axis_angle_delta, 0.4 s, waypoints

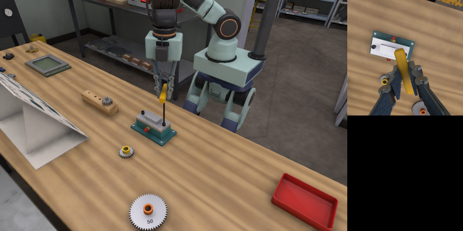R 500 47 199, 0 0 -100, -51 86 0, 17. Base. Camera 964 439 596, -62 -47 -63, -62 78 3

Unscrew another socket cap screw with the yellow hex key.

position: 0.0 0.1 1.3; rotation: 0.01 0.01 -1.00 25.4; gripper: 0.0
base: 0.0 0.0 0.0
